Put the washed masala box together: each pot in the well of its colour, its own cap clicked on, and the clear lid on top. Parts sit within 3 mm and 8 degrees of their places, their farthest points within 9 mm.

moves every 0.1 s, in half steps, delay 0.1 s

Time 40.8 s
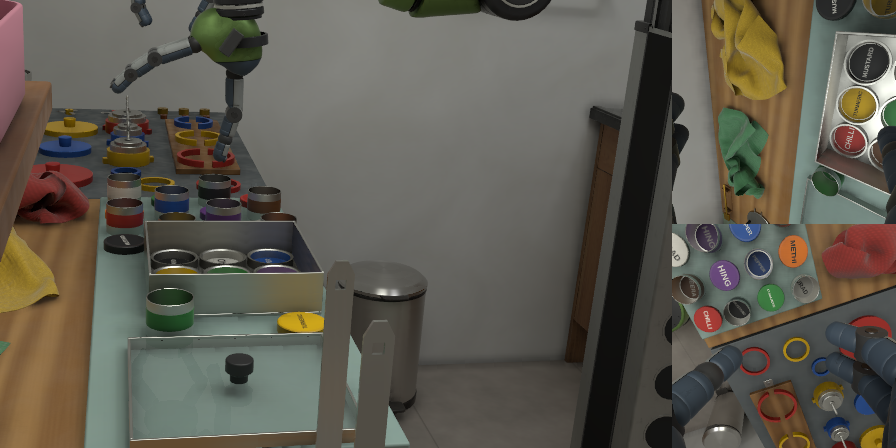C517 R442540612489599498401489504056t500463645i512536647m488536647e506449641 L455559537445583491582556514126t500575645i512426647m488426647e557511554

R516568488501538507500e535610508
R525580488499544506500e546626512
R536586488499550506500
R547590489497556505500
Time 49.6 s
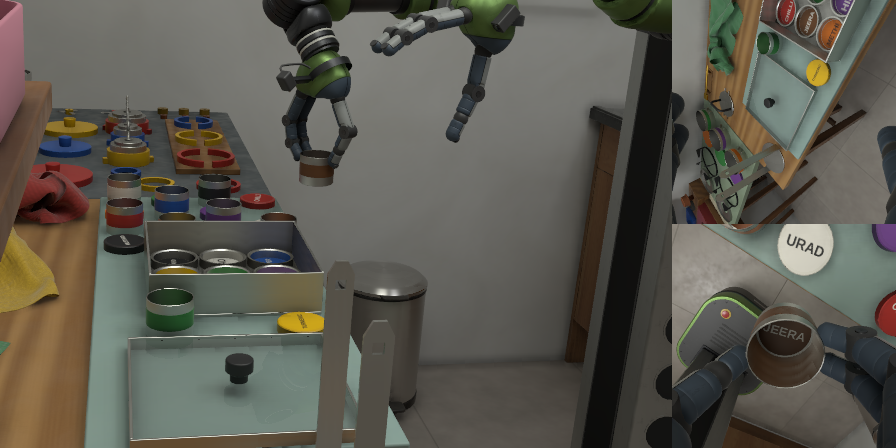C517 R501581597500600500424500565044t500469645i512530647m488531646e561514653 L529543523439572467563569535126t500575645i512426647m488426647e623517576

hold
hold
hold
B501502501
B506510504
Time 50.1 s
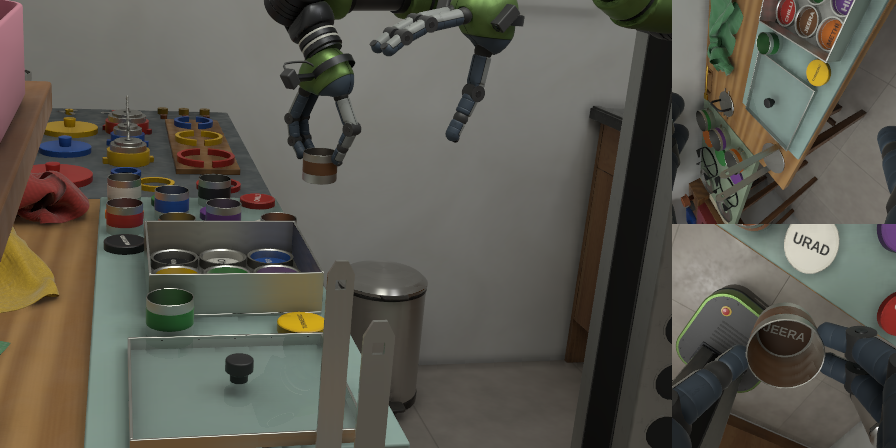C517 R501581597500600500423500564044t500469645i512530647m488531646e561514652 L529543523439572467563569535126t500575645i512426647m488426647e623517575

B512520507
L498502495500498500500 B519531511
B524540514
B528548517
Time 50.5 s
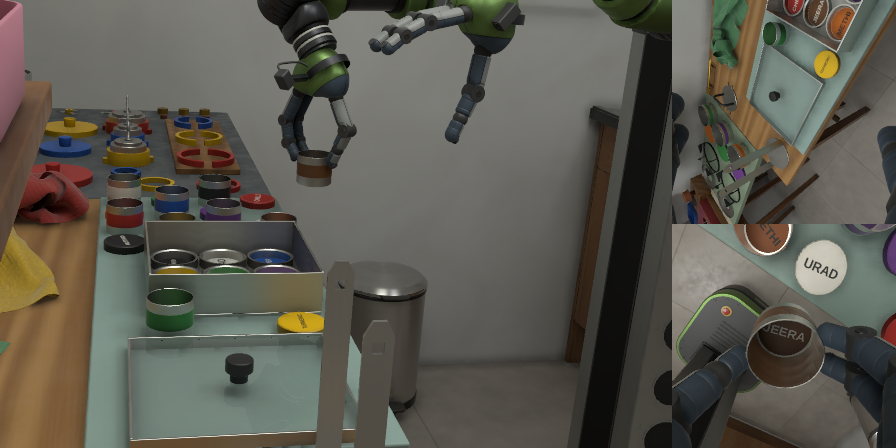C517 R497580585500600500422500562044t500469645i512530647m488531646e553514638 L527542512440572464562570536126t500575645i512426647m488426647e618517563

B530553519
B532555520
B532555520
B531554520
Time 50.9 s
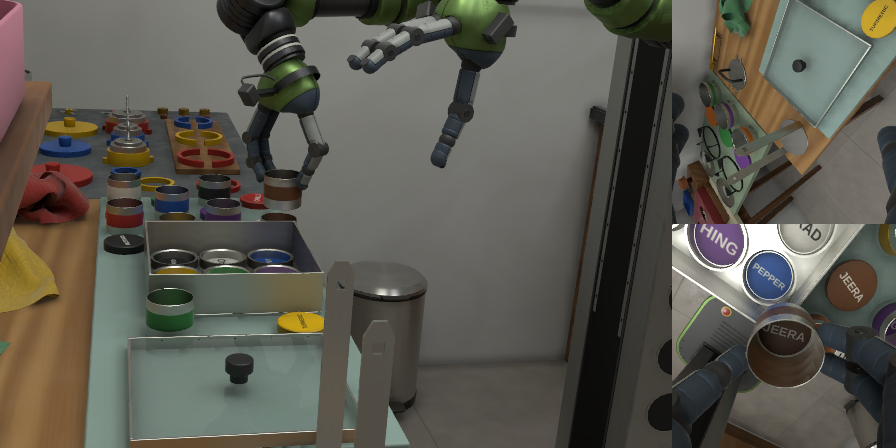C517 R487581552500600500418500557044t500469645i512530647m488531646e540514610 L520543481443572461560569540126t500575645i512426647m488426647e610517539

B529550518
B526544516
B521537514
B516528511
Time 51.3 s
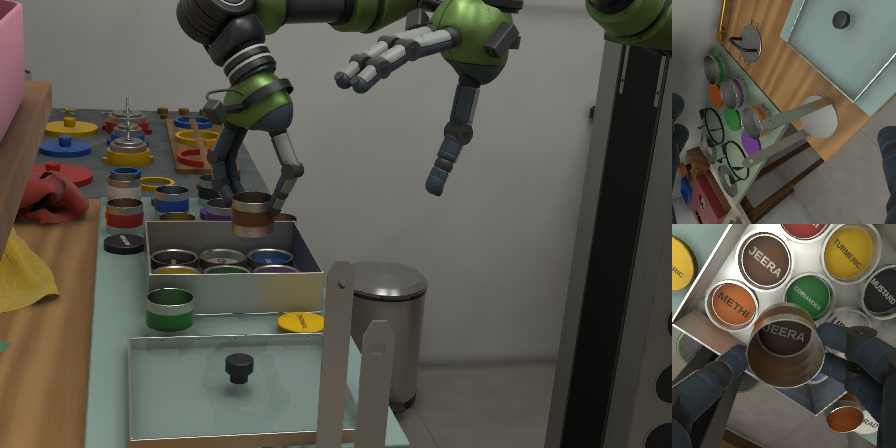C517 R480581524500600501415500553044t500469645i512530647m488531646e531514586 L517543454445572458558569543126t500575645i512426647m488426647e604517518

B510518506
B504507502
hold
hold
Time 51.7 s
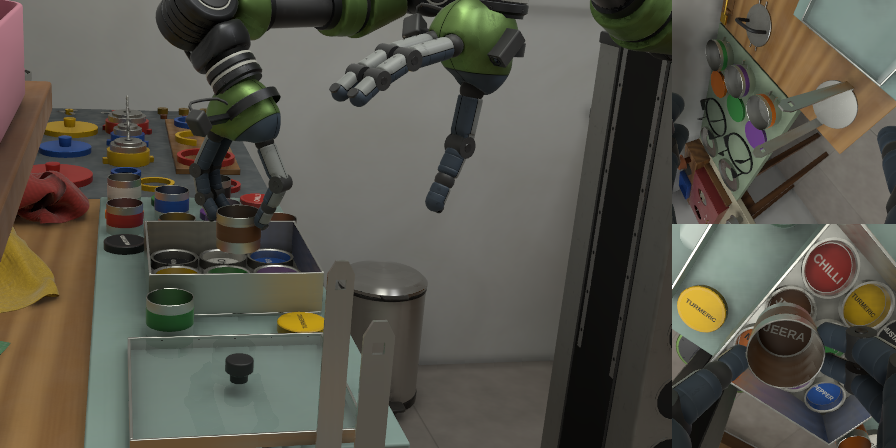C517 R478581515500600501414500552044t500469645i512530647m488531646e529514580 L517543446445572457557569544126t500575645i512426647m488426647e603517513

hold
L500502496
hold
hold
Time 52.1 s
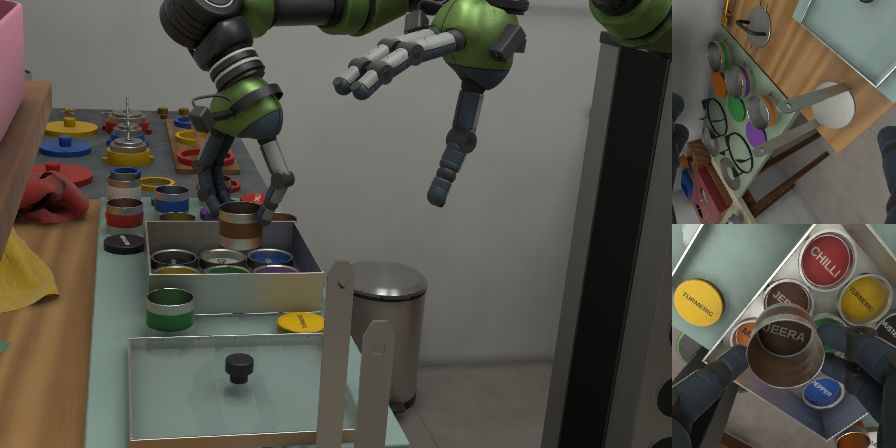C517 R478581516500600500414500552044t500469645i512530647m488531646e529514580 L517543447445572457557569544126t500575645i512426647m488426647e602517513

hold
hold
hold
hold
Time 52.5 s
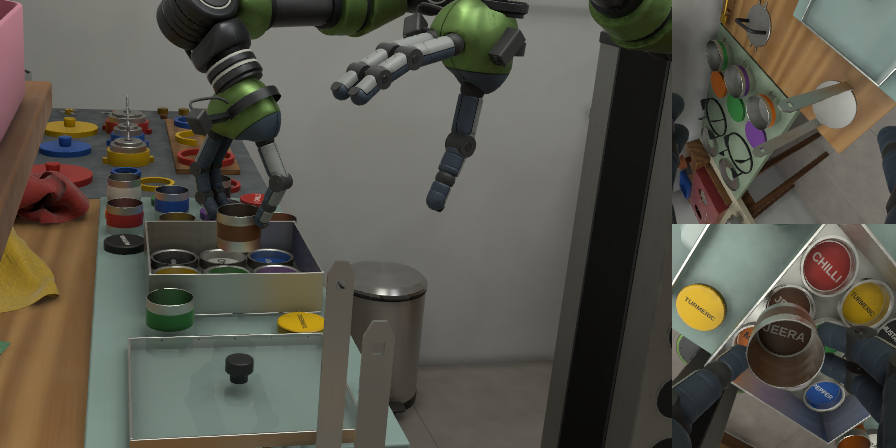C517 R478581515500600500414500552044t500469645i512530647m488531646e529514580 L517543446445572457557569544126t500575645i512426647m488426647e603517513

hold
hold
R500508500
R500514500
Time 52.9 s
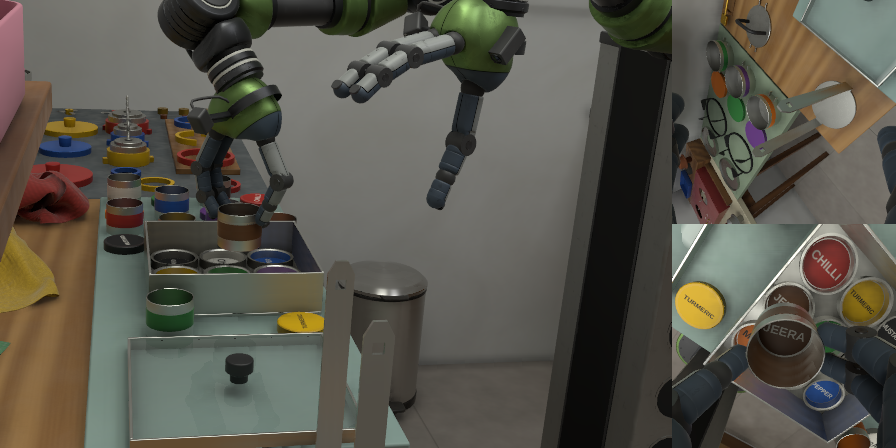C517 R478581516500600500414500552044t500469645i512530647m488531646e529514580 L517543447445572457557569544126t500575645i512426647m488426647e603517513

R497520501
R497520501
hold
R499508502
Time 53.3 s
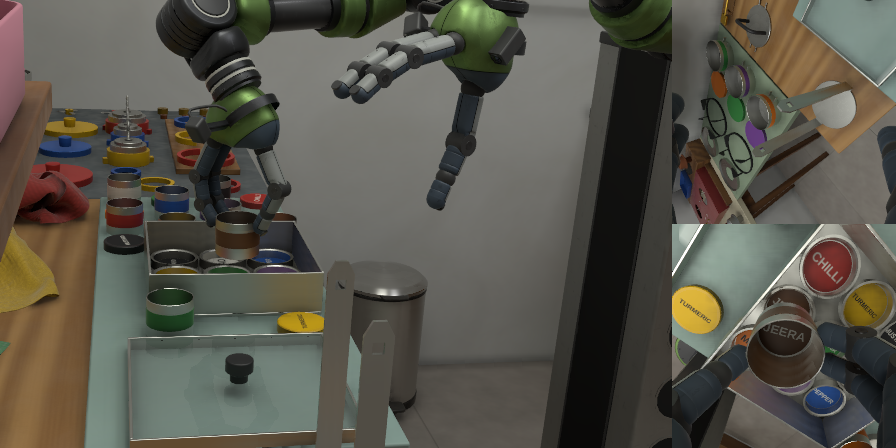C517 R478584515500600500414500552044t500469645i512530647m488531646e528513579 L517543447445572457557569544126t500575645i512426647m488426647e603517513

hold
hold
R502498501
hold
R501510503
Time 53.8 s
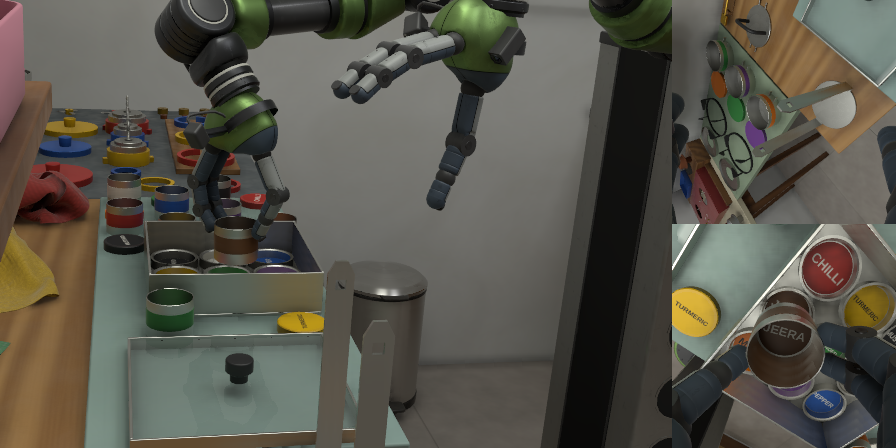C517 R478585515500600500414500552044t500469645i512530647m488531646e528513579 L517543447445572457557569544126t500575645i512426647m488426647e603517513

R500532504
R499552506
R499562506
R500558504
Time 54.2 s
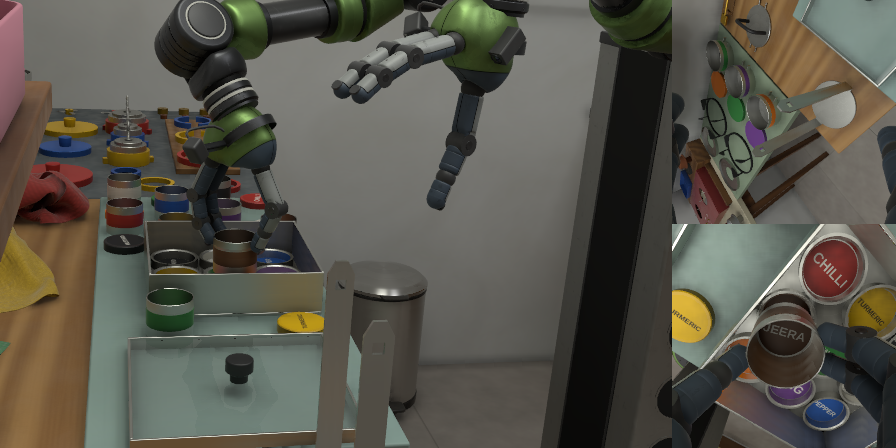C517 R477592516500600500414500552044t500469645i512530647m488531646e526512578 L517543447445572457557569544126t500575645i512426647m488426647e603517513

R501550503
R501534503
R502518501
hold
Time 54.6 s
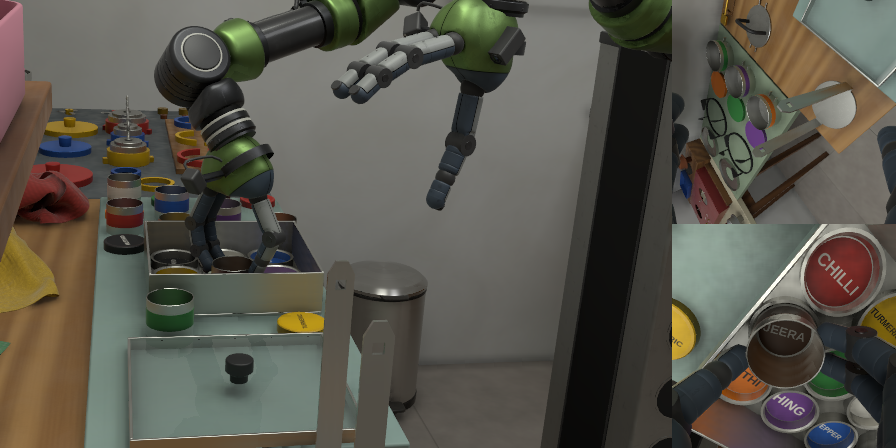C517 R477598516500600500414500552044t500469645i512530647m488531646e524511576 L517543447445572457557569544126t500575645i512426647m488426647e603517513

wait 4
R501500503t500505499i500495499m500496499
R498500504t500501500i500499500m500499500
Rt500499500i500502500m500501500
R498496504t500498500i500503500m500503500
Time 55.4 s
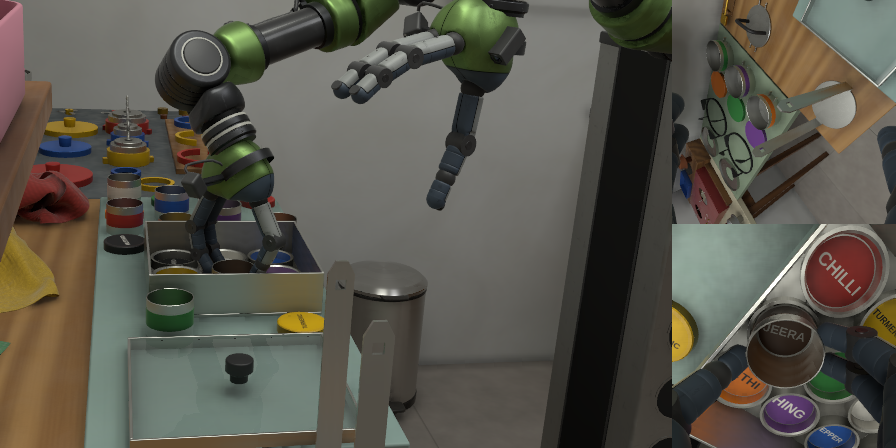C517 R477599516500600500414500552045t500468645i512530647m488531646e524511576 L517543447445572457557569544126t500575645i512426647m488426647e603517513

R501490503m500502500
R501482503t500499500
R502468501
R500458504
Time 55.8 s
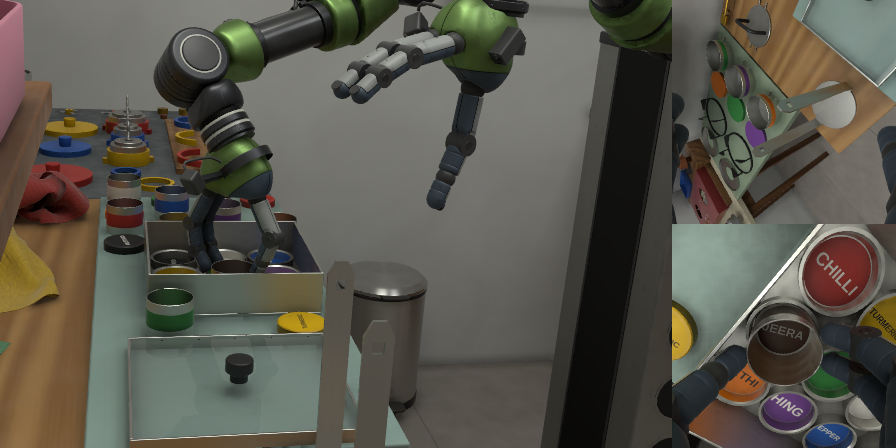C517 R477597516500600500414500552050t500466645i512533647m488533646e525511577 L517543447445572457557569544126t500575645i512426647m488426647e603517513

R488462521500508500500
R472476542500518500500
R454490566500532500500
R440496584500540500500t500499500
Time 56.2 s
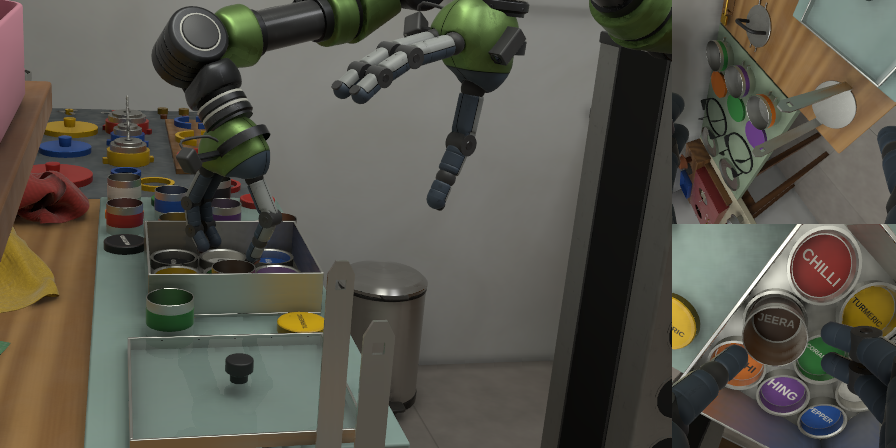C517 R474592520500600500417500556050t500466645i512533647m488533646e526513581 L517543447445572457557569544126t500575645i512426647m488426647e603517513

R433498593499546502500
R432498595499550502500
R435500594499550502500
R436498591500550500500
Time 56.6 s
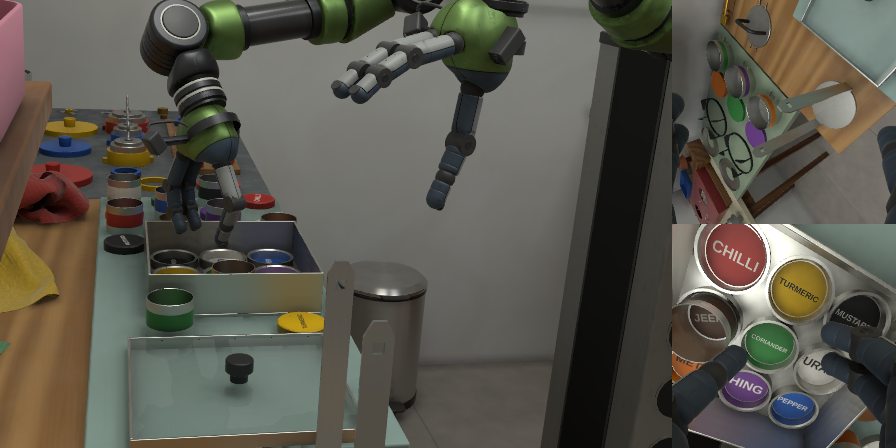C517 R463592535500600500435500576050t500466645i512533647m488533646e526515588 L517543447445572457557569544126t500575645i512426647m488426647e603517513

R439498590500550500500
R438498587500550500500
R437498586502550501500
R436498588502550501500
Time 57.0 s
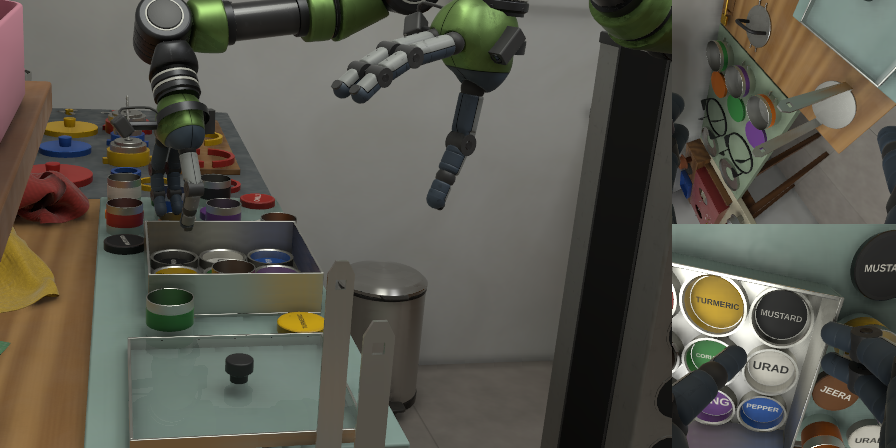C517 R454592547500600499455501589050t500465645i512533647m488533646e525515592 L517543447445572457557569544126t500575645i512426647m488426647e603517513

R435498590502550501500
R435498592501550503500
R435498594501550503500
R432498595500550500500
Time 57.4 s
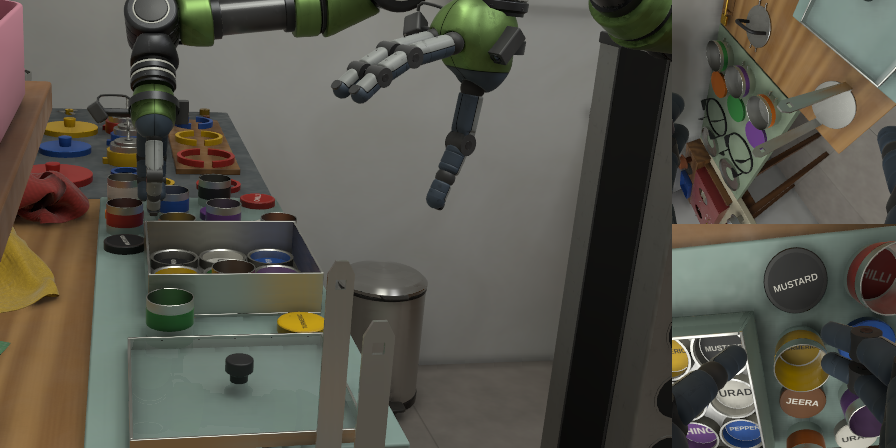C517 R442592564500600500486500599050t500465645i512533647m488533646e522514598 L517543447445572457557569544126t500575645i512426647m488426647e603517513

R439498585500542500500
R451498569500534500500
R471498544
R485496524
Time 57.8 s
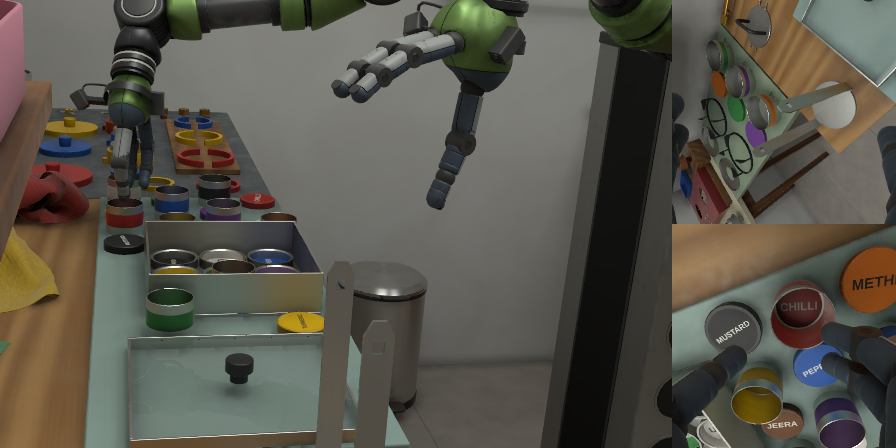C517 R434592576500600500507500600050t500465645i512533647m488533646e518513601 L517543447445572457557569544126t500575645i512426647m488426647e603517513

R496498507502504501500
R501498503
hold
hold
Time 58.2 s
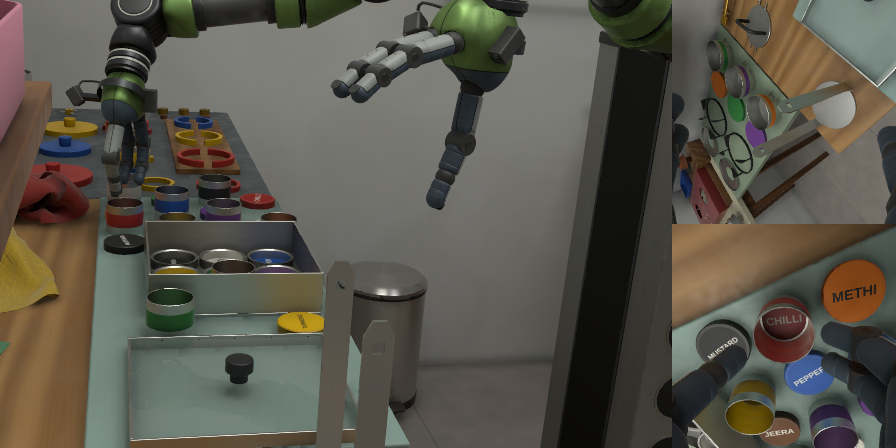C517 R431592579500600500512500599050t500465645i512533647m488533646e517512601 L517543447445572457557569544126t500575645i512426647m488426647e603517513

R503518499t500497500i500503500m500503500
R504538497
R504546497m500503500
R503542499
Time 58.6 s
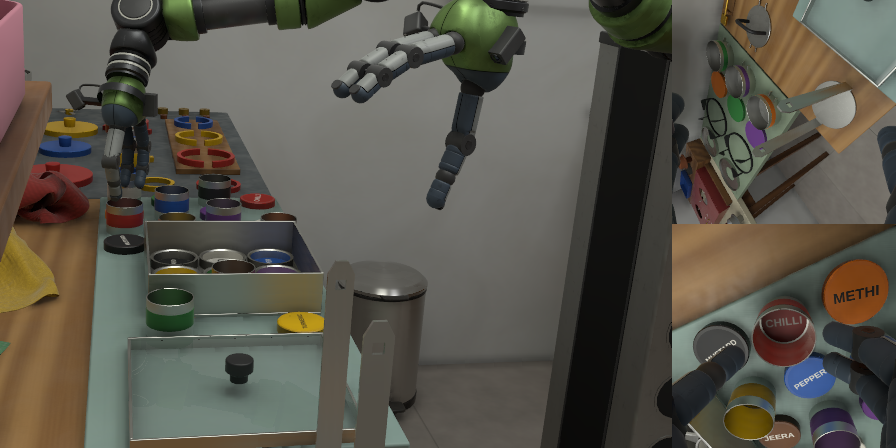C517 R432595578500600500512500599055t500463645i512535647m488535646e515511601 L517543447445572457557569544126t500575645i512426647m488426647e603517513

R503526499
hold
hold
R502500501
